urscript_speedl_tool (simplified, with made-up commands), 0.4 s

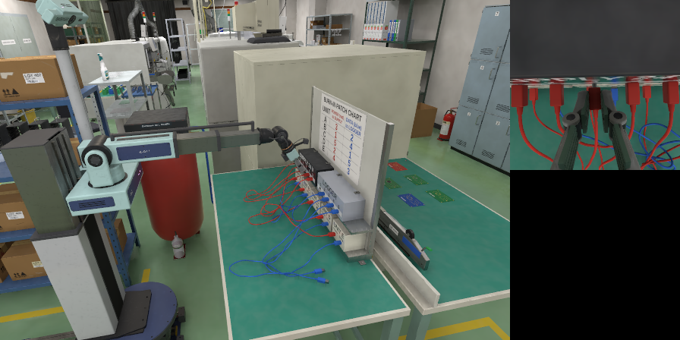R 208 672 1373, 49 87 9, 20 0 -98, 14. Base. Camera 861, -2 44 90, 100 4 0

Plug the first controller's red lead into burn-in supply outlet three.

speedl(in_tool([0.004, 0.000, 0.003, 0.00, 0.00, 0.00]), a=5)
rq_move(255)
set_base([0.000, 0.000, 0.000])
